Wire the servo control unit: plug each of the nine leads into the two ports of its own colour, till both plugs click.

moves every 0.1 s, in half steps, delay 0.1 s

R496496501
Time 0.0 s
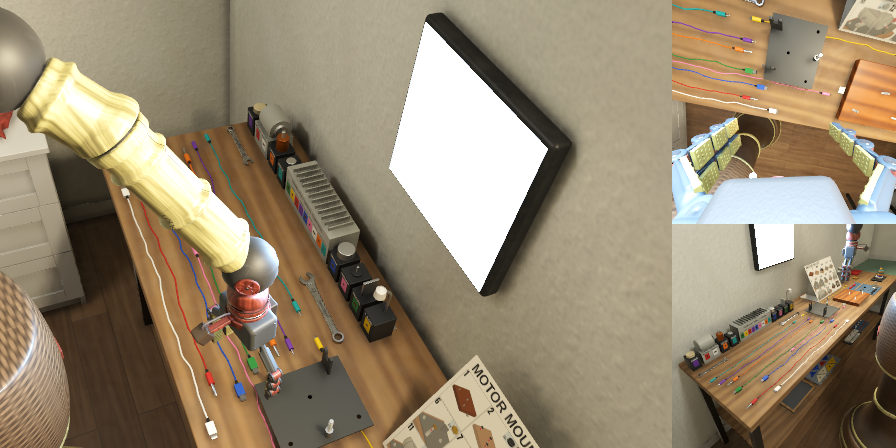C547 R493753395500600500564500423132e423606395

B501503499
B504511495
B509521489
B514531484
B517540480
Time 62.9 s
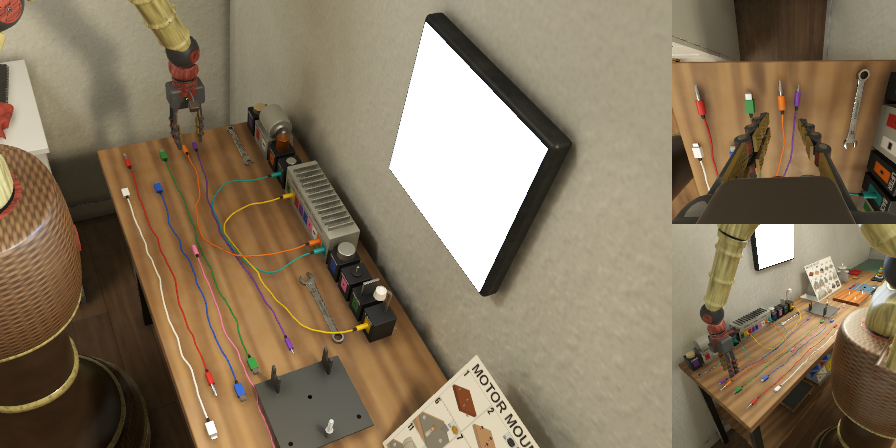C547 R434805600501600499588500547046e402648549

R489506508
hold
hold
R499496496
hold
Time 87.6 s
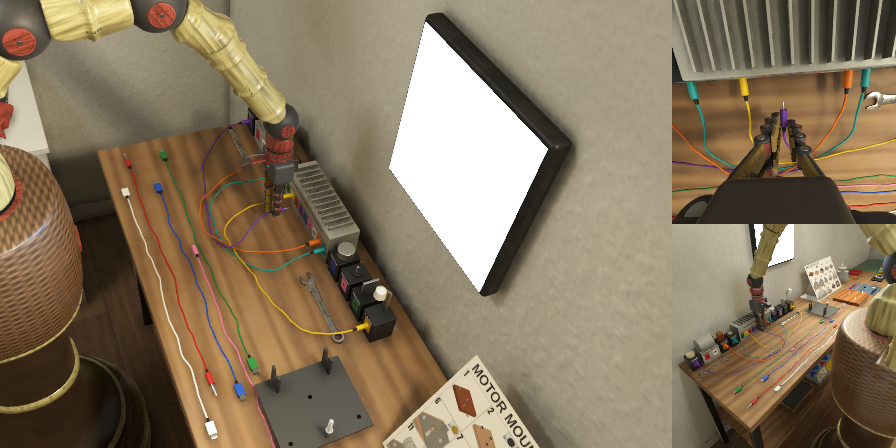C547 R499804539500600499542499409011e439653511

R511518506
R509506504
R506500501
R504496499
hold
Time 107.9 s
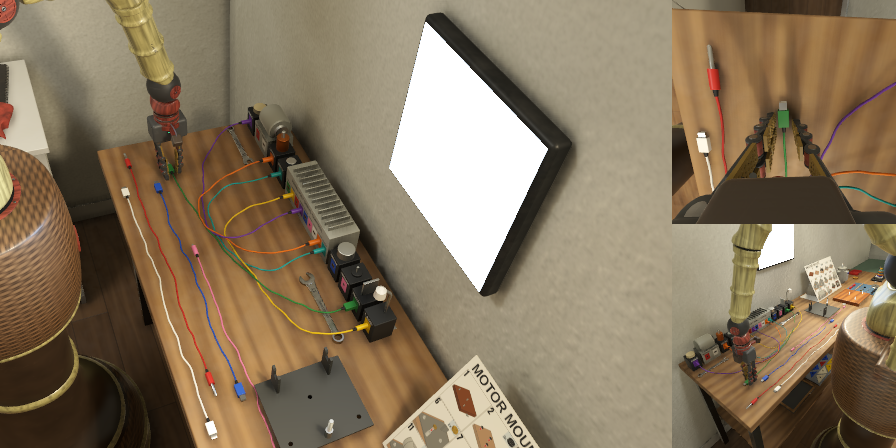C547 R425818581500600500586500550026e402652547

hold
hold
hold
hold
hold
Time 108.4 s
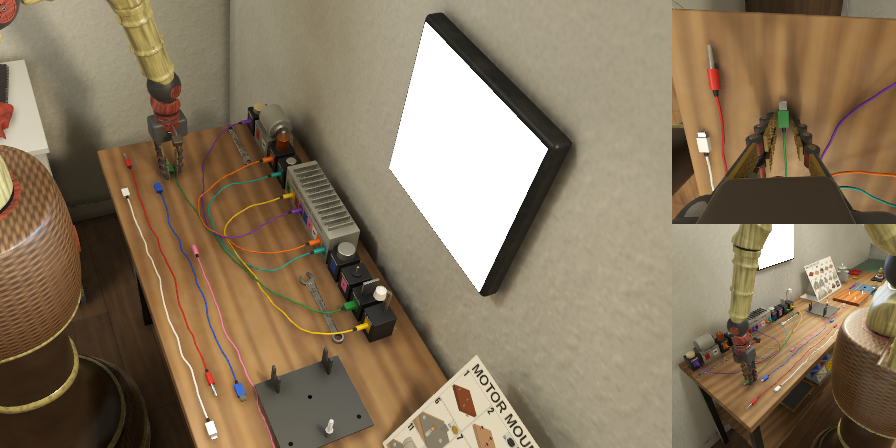C547 R425818581500600500586500550024e402652547

hold
hold
hold
hold
hold
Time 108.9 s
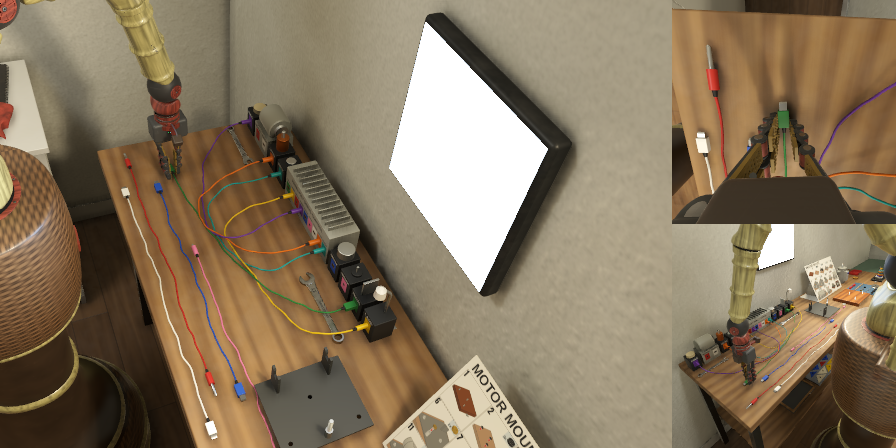C547 R425818581500600500586500550016e402652547

hold
R497482496
R501460496500504500500
R518432500500520500500
R539416500500540500500
R570426502500556500500
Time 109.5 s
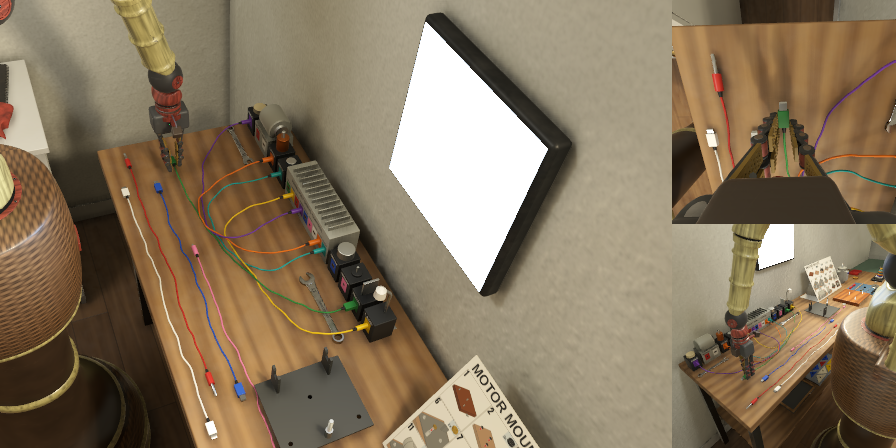C547 R428808582500600500591500541016e402646544

R593450505500564500500
R600472502498566500500
R599480496500568500500
R592484483500568498500
R588486470500568498500
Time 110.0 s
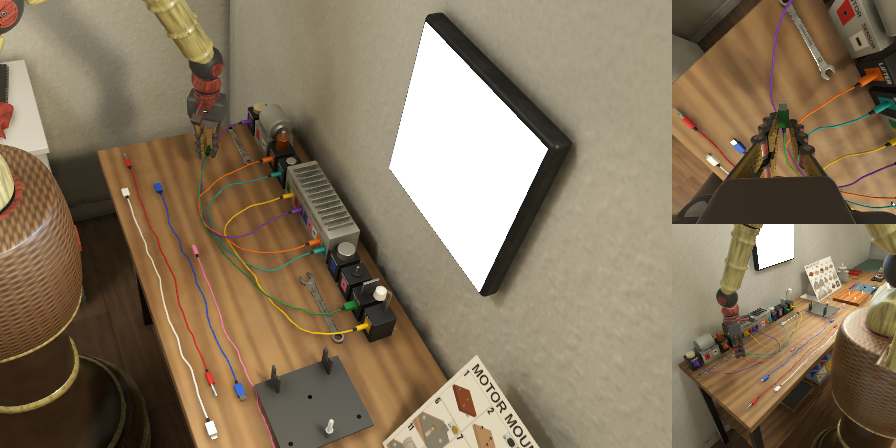C547 R451799582499600500599501487016e411643537

R582492454502568498500
R583496446502568498500
R583500438500566498500
R585504437500564500500
R576516443500556500500
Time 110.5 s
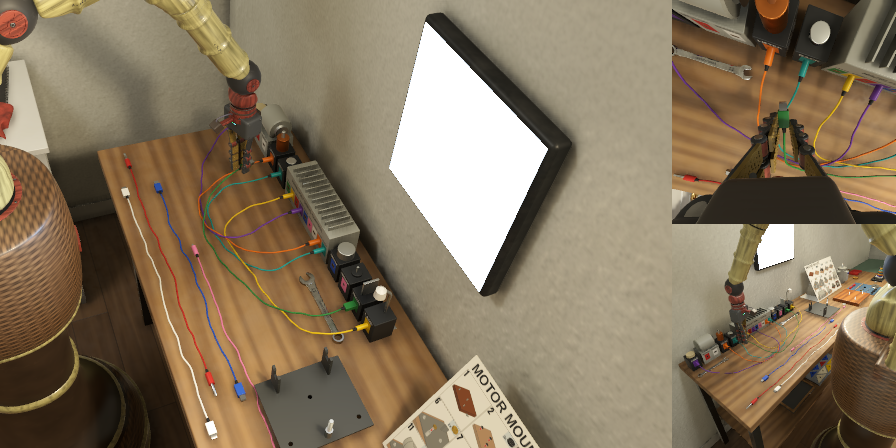C547 R477798568500600500567500425016e423646529

R566528454500542498500
R545538472500524498500
R528540488500510498500
R518532498
R515518503500500498500
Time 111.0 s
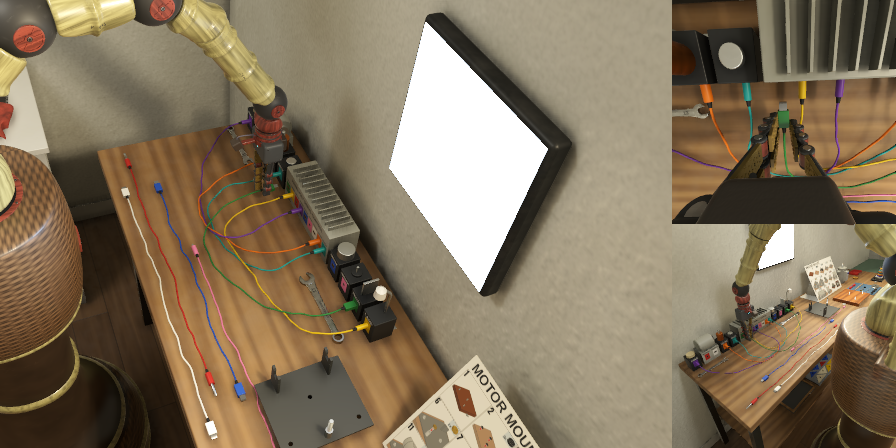C547 R491808560499600500543500410016e434656524

R509506502
R506498501
hold
hold
hold
hold
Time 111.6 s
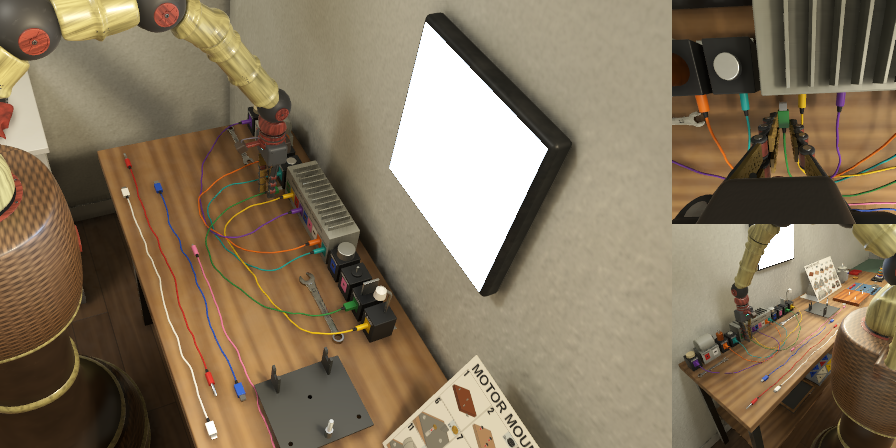C547 R493809561500600500543500410016e436659524

R506498501
R513498503
R515498505
R513496505
R511496504
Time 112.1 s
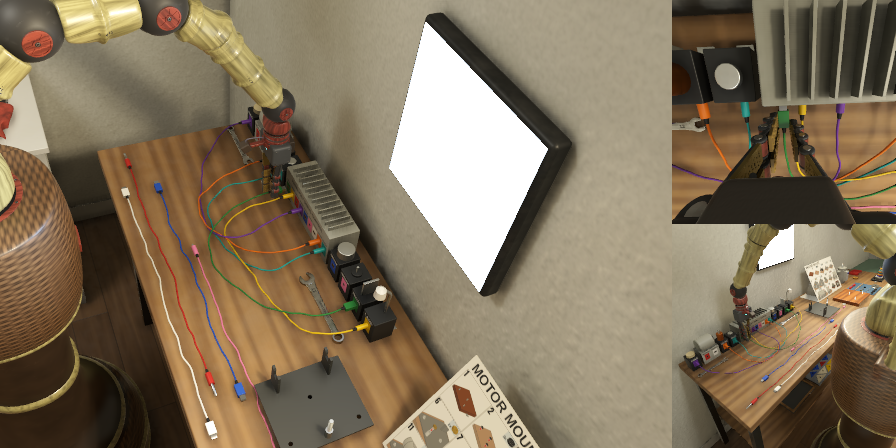C547 R496810562500600500543500410016e436661525

R511496504
R511494504
R513494505502500498500
R518492507
R520490508
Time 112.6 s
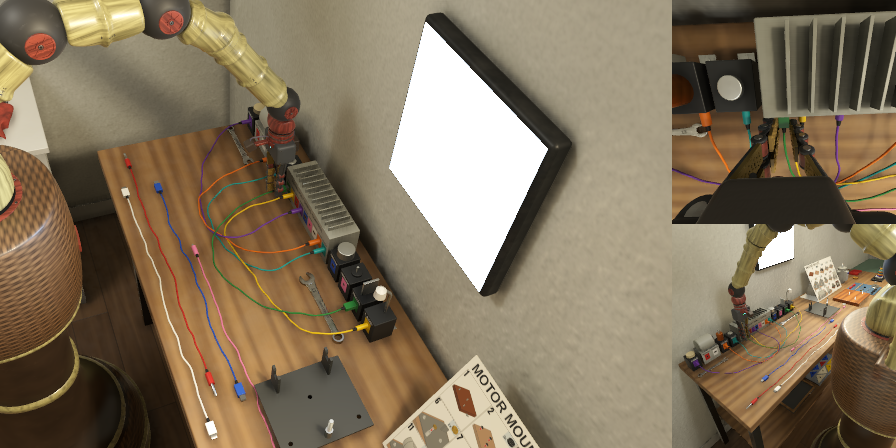C547 R499810564500600500543500410016e438663525

R522488510503500495500
R525488511
R525488511
R525488511
hold
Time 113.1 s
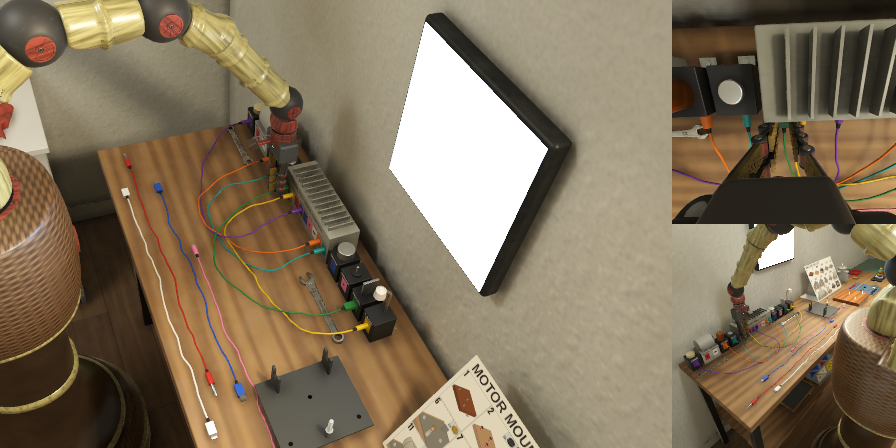C547 R500810564499600499543500410016e438665525

hold
hold
R507492503503502495510
R500496498501502496503
R498496498
hold
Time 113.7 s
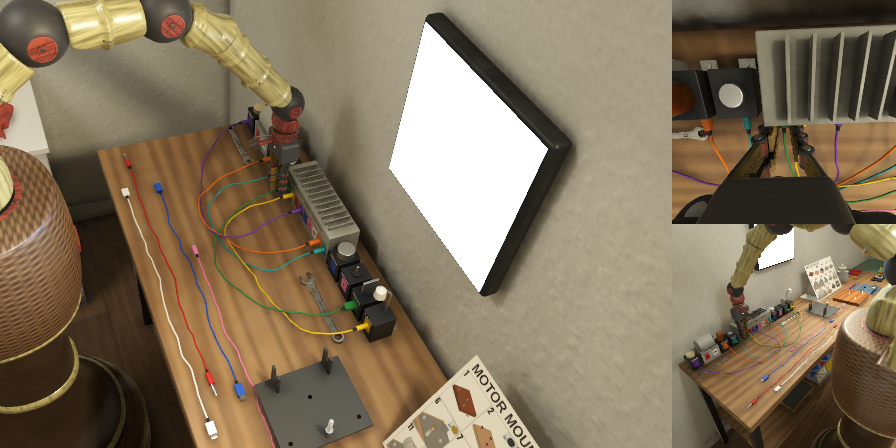C547 R500810564499600499544500410016e438665525

R497496496
R495494495502500500500
Re514506507
hold
R500498498
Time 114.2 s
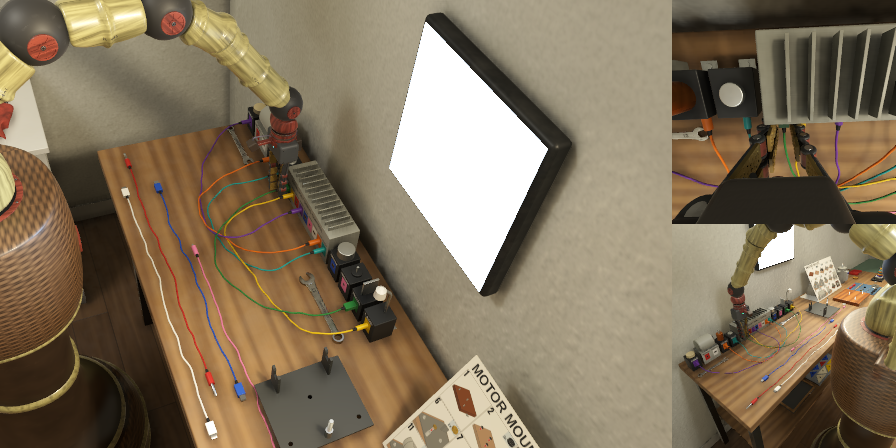C547 R500810564500600500543500410019e438664525

hold
hold
R495478495
R485458489500498500527
R467446468500486500500
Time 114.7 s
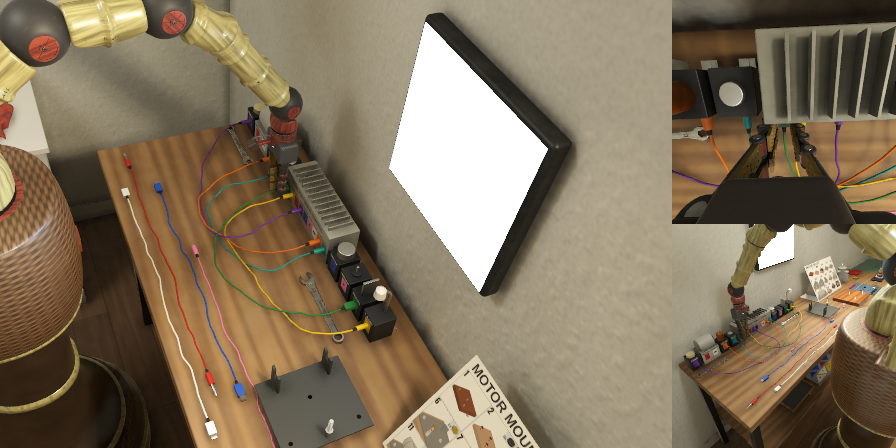C547 R500809564500600500543500410019e438662525

R445450442500470500500
R436468426500450500500
R432488420500436500500
R435502422498432502500
R442504428498432502500
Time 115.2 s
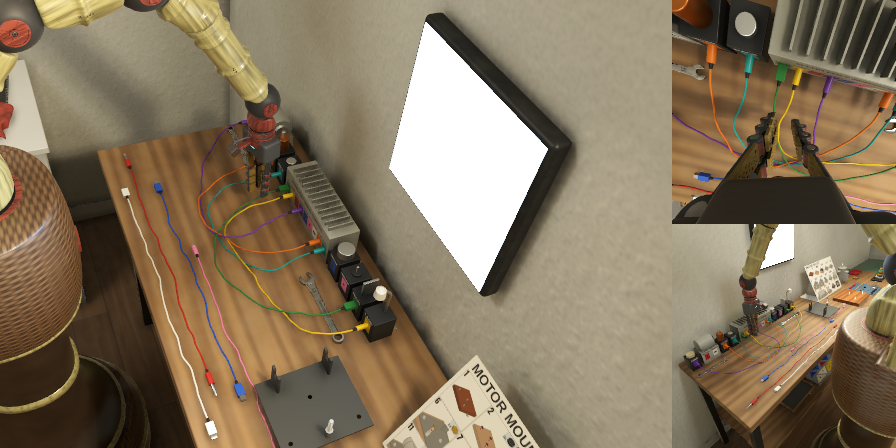C547 R486799549501600501572500430027e431645517

R443502432498432500500
R443502430498432500500
R441502431498430500500
R440502429500432500500
R440504427500436500500
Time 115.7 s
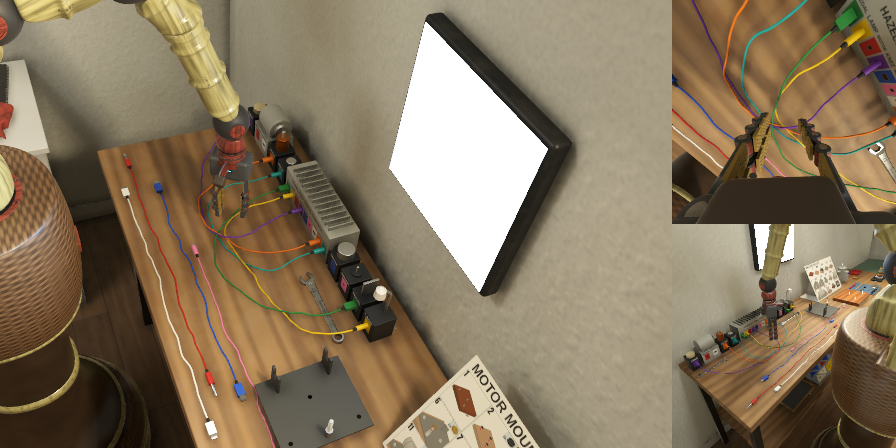C547 R470801531500600500599500489046e427637509

R440508427498440500500
R446514436498452500500
R454518446498466500500
R468516462498482502500
R481512475500494502500
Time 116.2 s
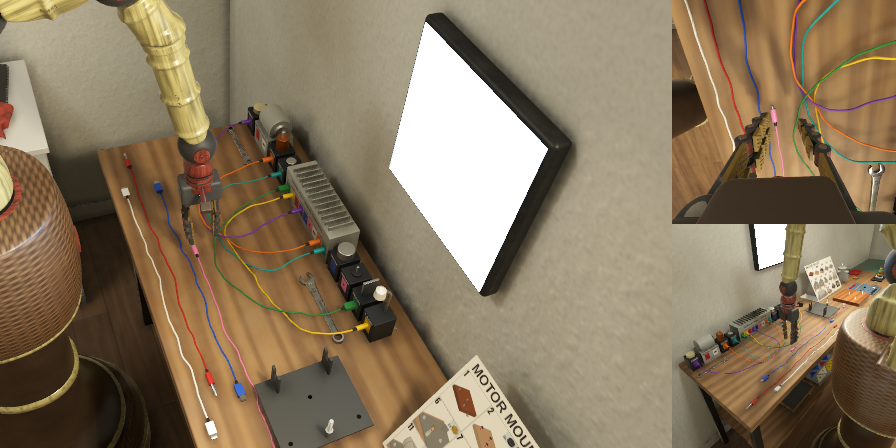C547 R455804513501600500593499537046e426635501

R491508488
R495502495
hold
hold
Re512500510
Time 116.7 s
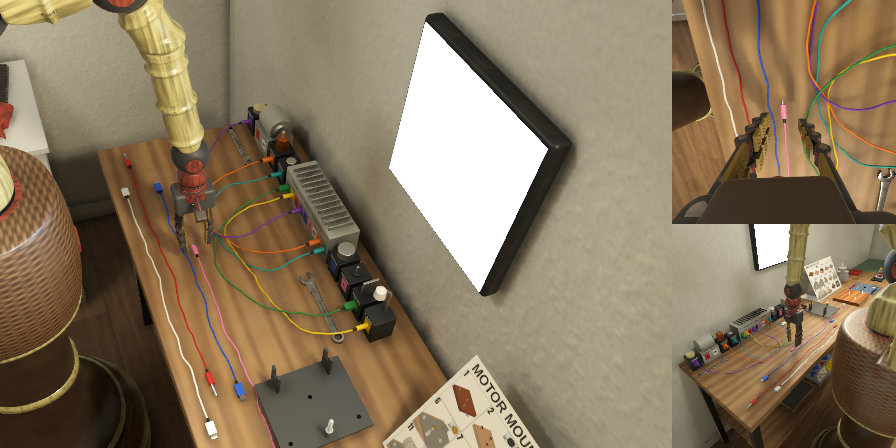C547 R453807510500600500592500540046e427636500

hold
hold
R502510500500498498472
R500522500500496498500
R500530500500496500500
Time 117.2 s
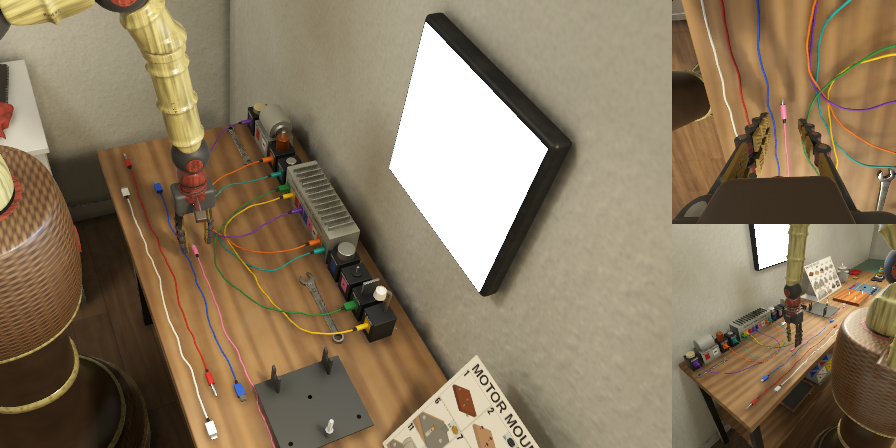C547 R453808510500600500592500540046e428637500

R502532498500494500500
R500532498
R498528498
R498520498
R500512498
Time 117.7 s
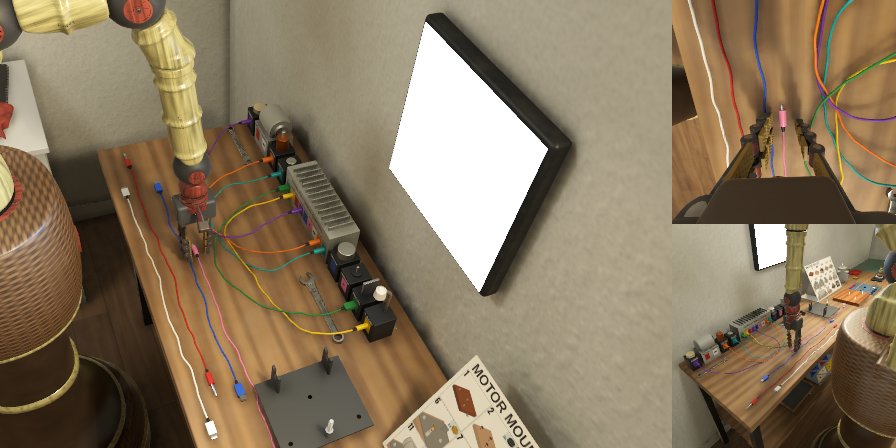C547 R453817510500600500590500543031e432645502

R502512500
R504512499502500500482
R502510500
hold
R500510498
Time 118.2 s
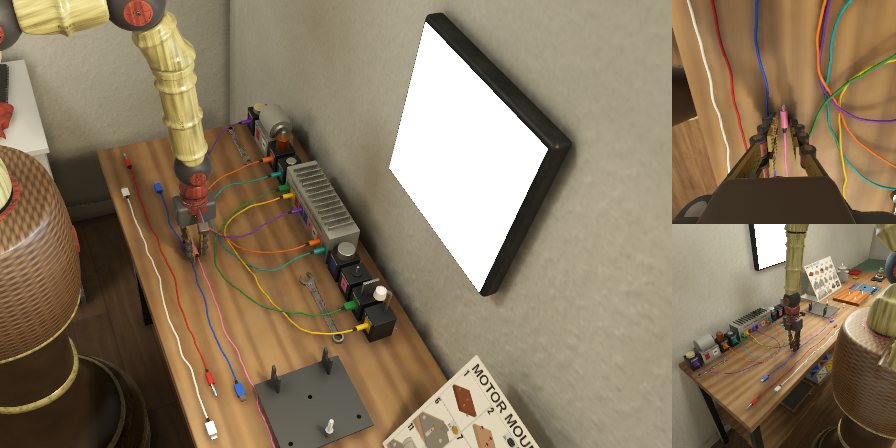C547 R452817510499600499590502543018e433646503

hold
hold
hold
hold
hold
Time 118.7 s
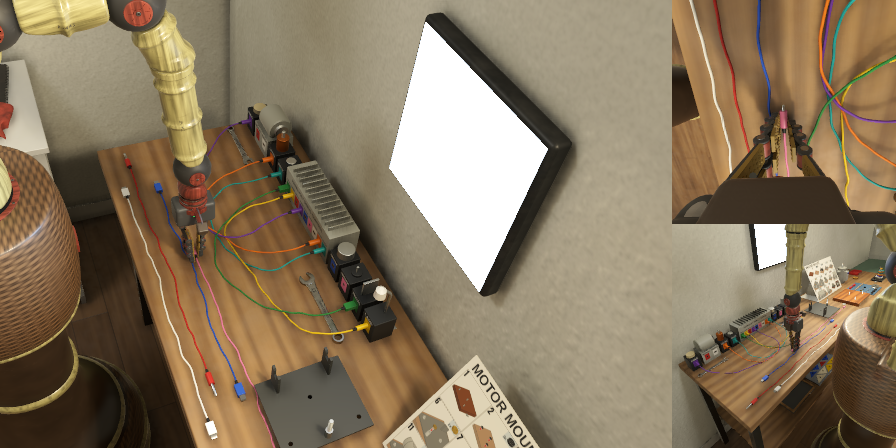C547 R452818510498600498590502543011e433646503

R504492507
R498472519
R478454539
R462442563
R450450584
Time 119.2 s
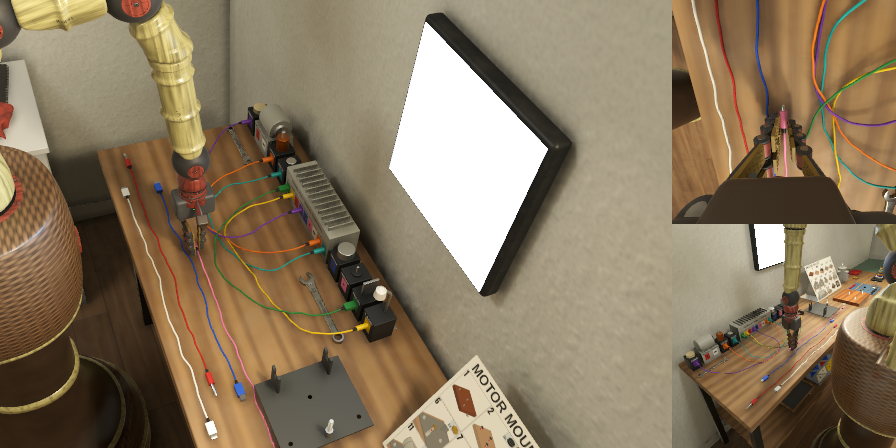C547 R452814513500600500590500543010e429641505

R447466597
R450480602
R450486604
R450490604
R450492604
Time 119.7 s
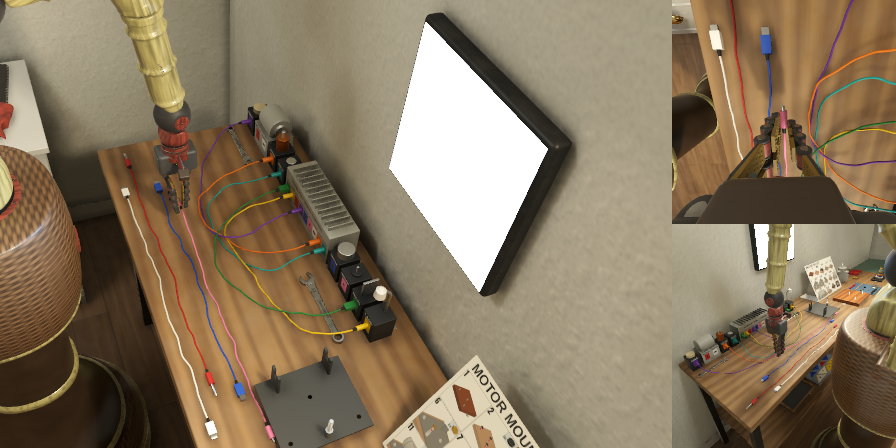C547 R437805541500600499590500543010e414635522

R452494606
R457494607
R462494610
R466492611
R469492608
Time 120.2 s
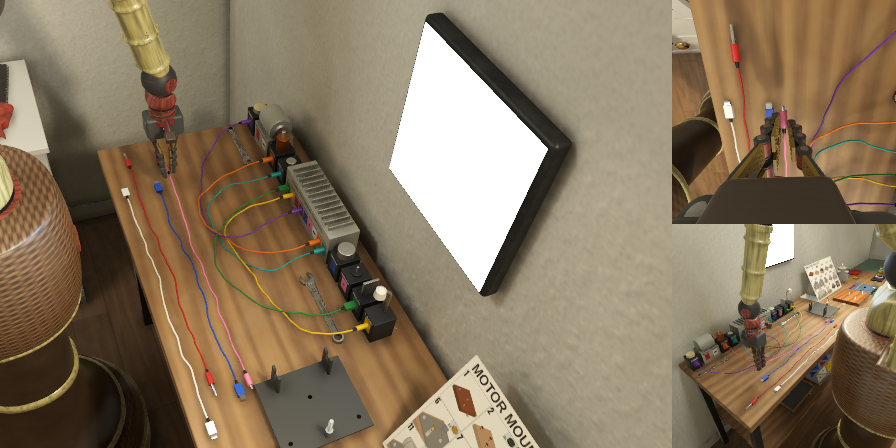C547 R425804571500600499590500543010e401637539

R472494600
R479494578
R489494547
R513492514502506500500
R540490484502514500500
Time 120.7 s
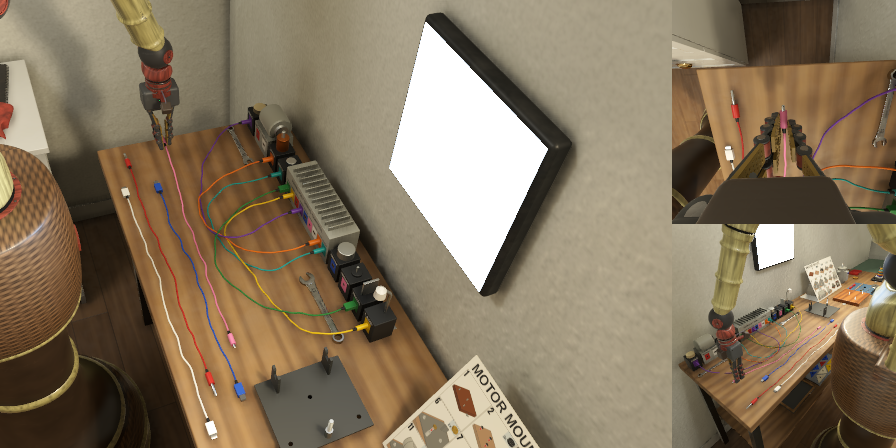C547 R419803594500600499590500543010e394642549

R570488465502526500500
R590486453502538500500
R600486442500548500500
R603486436500554498500
R600486428500558498500
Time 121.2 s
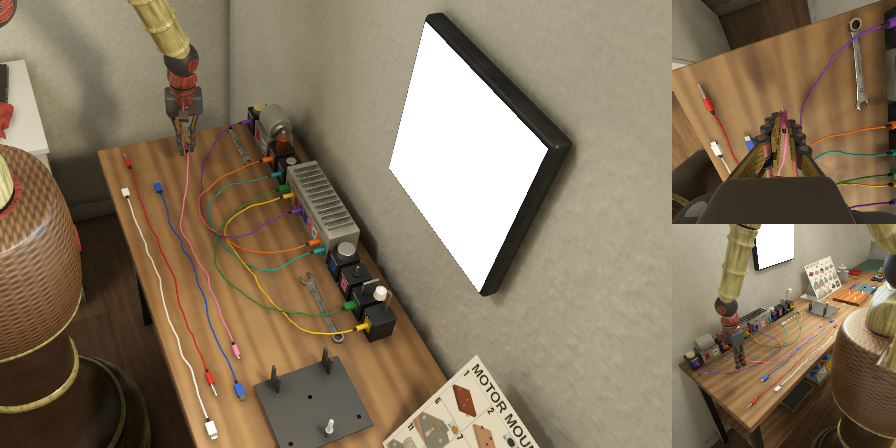C547 R438801585499600501599501516010e406641541

R594486419498562498500
R588488414498564498500
R588490410500564498500
R588490410500564498500
R588490410498564500500
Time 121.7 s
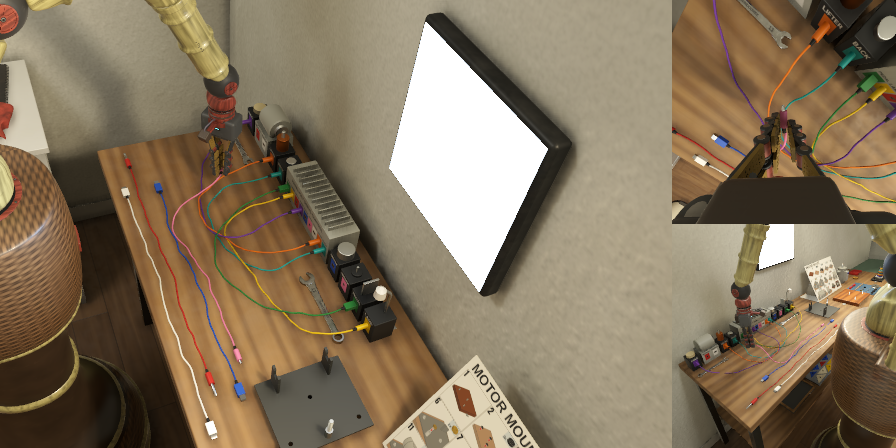C547 R462798566500600500593500464010e420640527

R588494412498560500500
R588498414500556498500
R591500418500550498500
R590502422498544498500
R582514432498528498500
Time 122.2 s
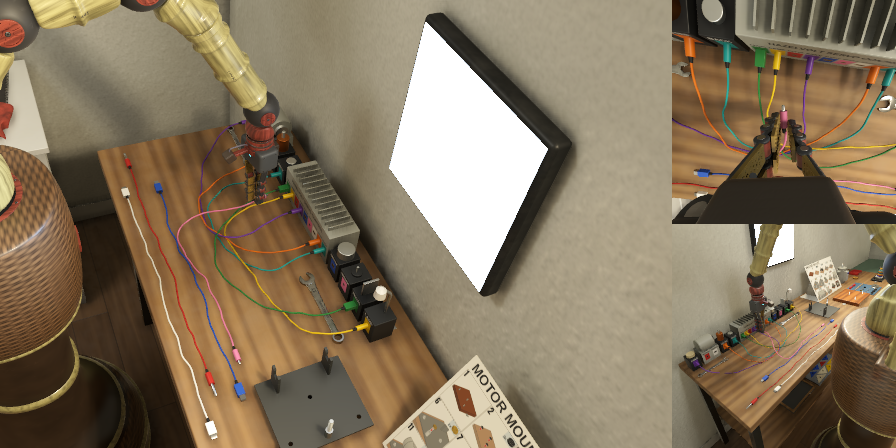C547 R489798540500600501555501417010e434643512

R570528445500512498500
R550538465500504498500
R531544483
R520536498
R515520505
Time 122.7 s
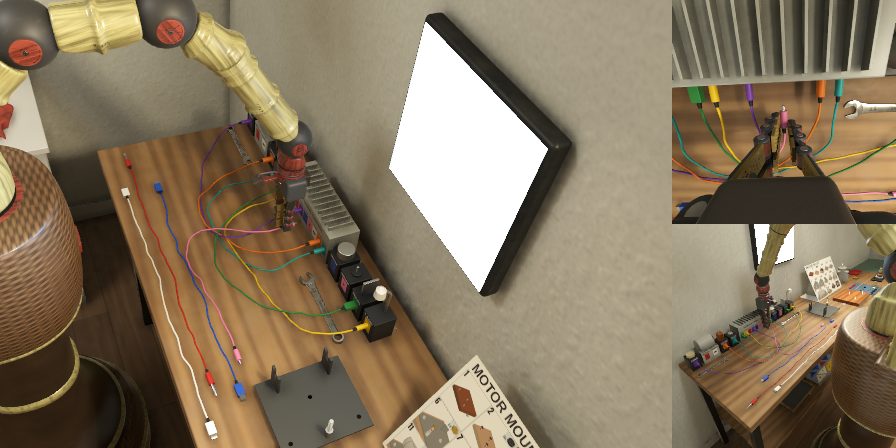C547 R507807528499600500543500410010e444655505

R511506506
R504500501
hold
hold
hold
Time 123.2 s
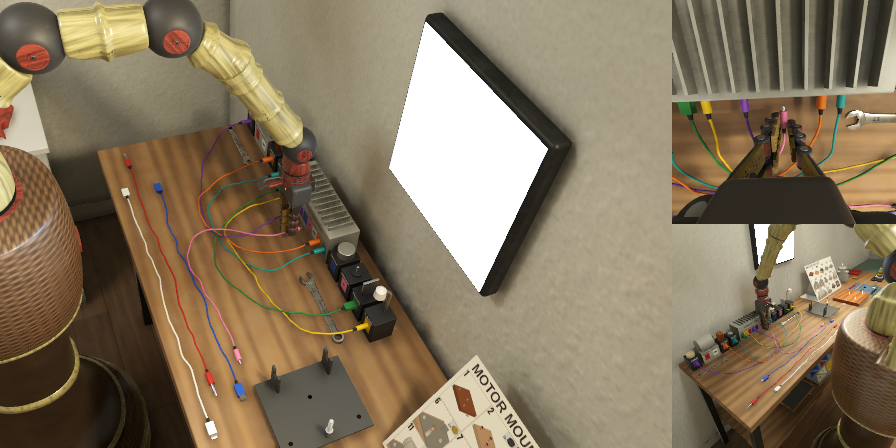C547 R510810529500600500543500410010e446659505

hold
hold
R498496500
hold
R498496500
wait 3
R509494502
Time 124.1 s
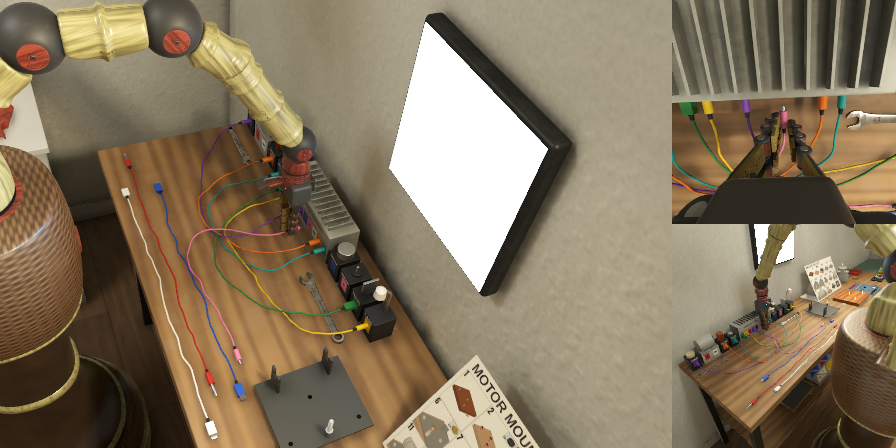C547 R510810529500600500543500410010e446659505

R517492505500498500500
R518494507
R513498505
R516496507
R516494507
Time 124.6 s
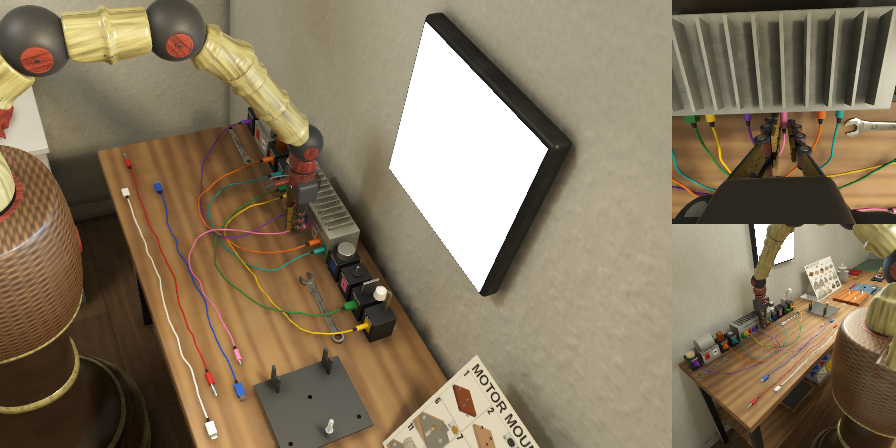C547 R513809531500600500544500410010e447661506

R514492507502500498500
R516492507
R520490510503500495500
R523488512
R520488508
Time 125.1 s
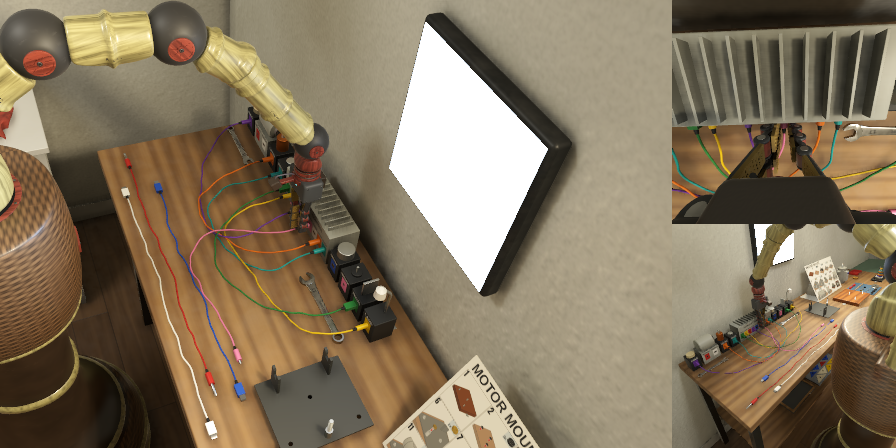C547 R516809532499600500544500410010e448664507

hold
R518488507503500493500
hold
R516490507503500493510
R507492503501500496505
R498496500
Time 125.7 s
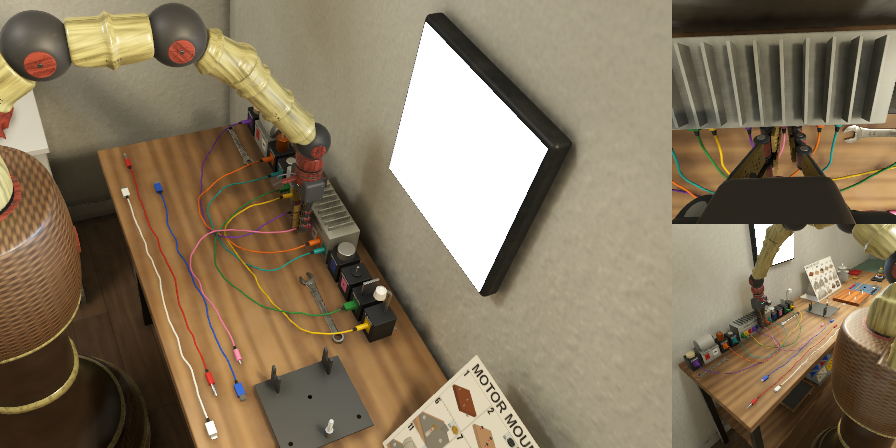C547 R516809532499600500544500410010e448665507

R498496498502500498500
R498496498
hold
R495496497
hold
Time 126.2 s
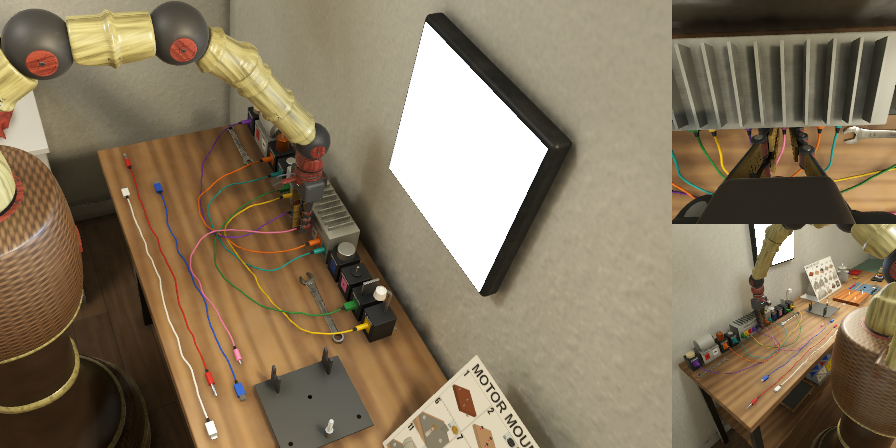C547 R517809532500600500544500410016e448663507

hold
hold
hold
R493478497
R487460488500502500530
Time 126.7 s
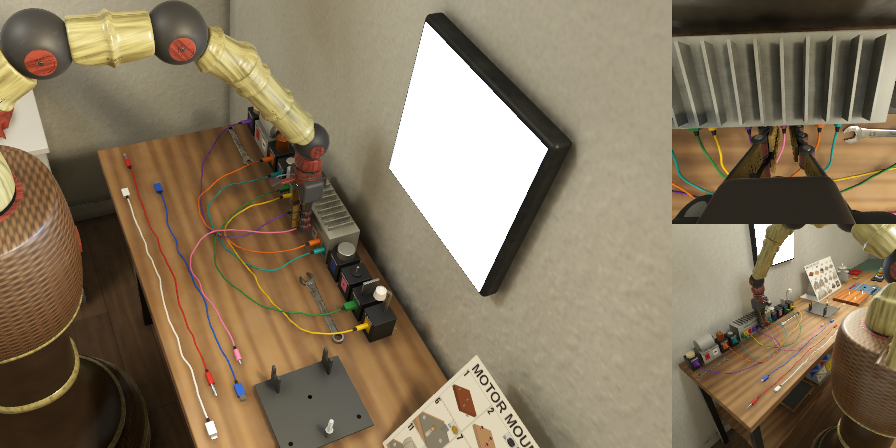C547 R516809532500600500544500410016e448663506

R478446462500510500500
R467450431500522500500
R464468405500538500500
R461490390500552502500
R462502383500560502500
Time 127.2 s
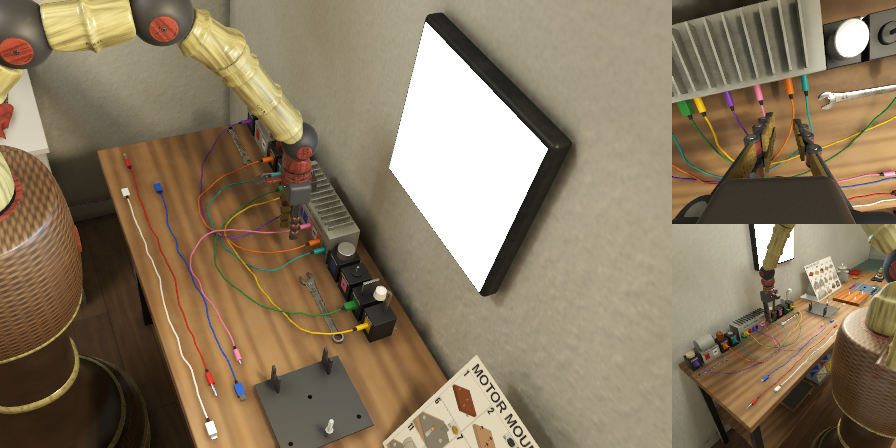C547 R509799515500600500523500403033e443649498

R464502385500564500500
R463502389498566500500
R462502394498568500500
R462502394498568500500
R462502394498566502500
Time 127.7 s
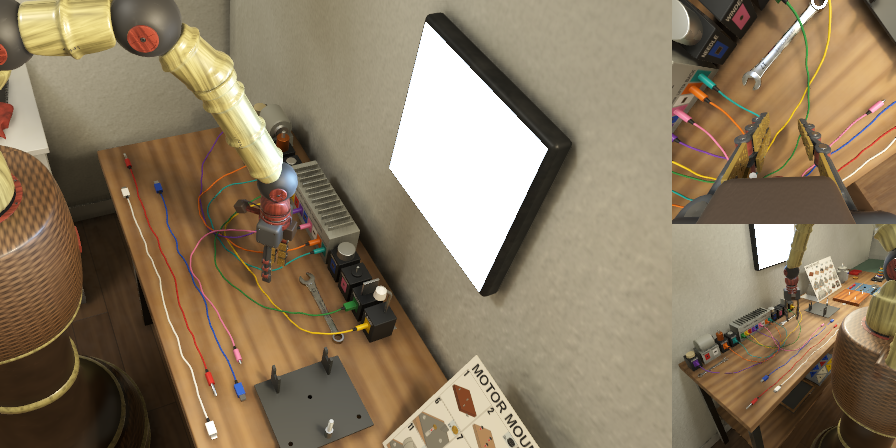C547 R499800485501600500462501408046e442643481

R463502391500566502500
R463502389500564500500
R462504394498558500500
R465508401498548500500
R471514418498536500500
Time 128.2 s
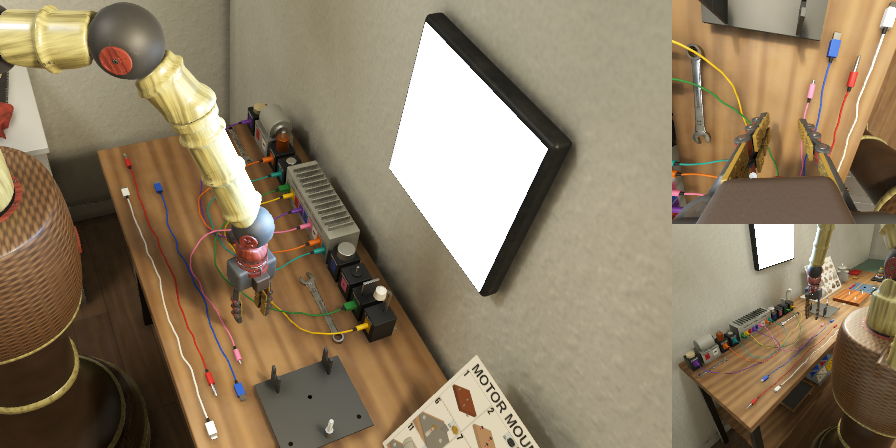C547 R489802455500600501417501445046e439640462

R477516437498524500500
R483514459498512500500
R489512476
R494506489
hold
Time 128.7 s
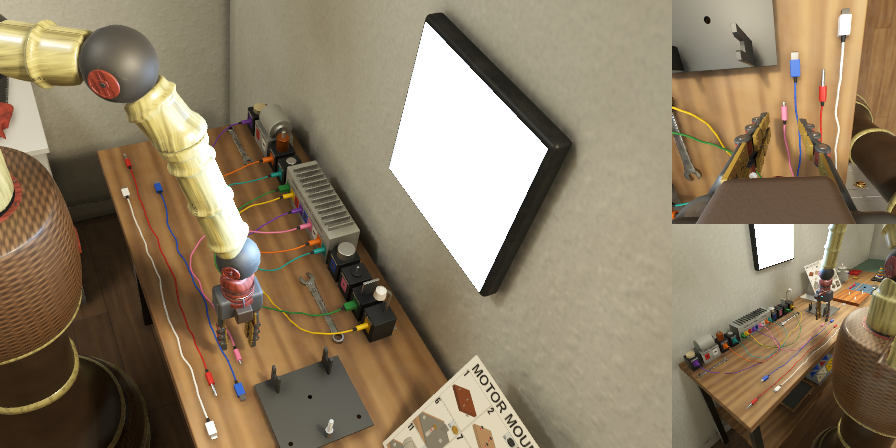C547 R485807441500600501409500459046e438643452

R498498500
hold
hold
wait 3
R496496503
Re511498504
